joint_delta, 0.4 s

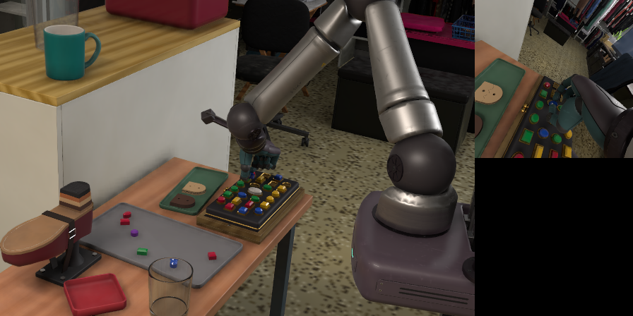R joints 59 47 39 112 87 -65 -31, 399 -321 853, 7 -13 -99, -29 -95 10, 3, tips 18 33 107, 19 57 108, 7 45 63, -10 43 56, -22 42 51. Torso joints 665. Camera 209 1179 1584, 14 -90 -41, -98 -18 8

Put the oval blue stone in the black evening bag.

R509525490484507486521497t499502498i500497498m500500503r500499502l501499502
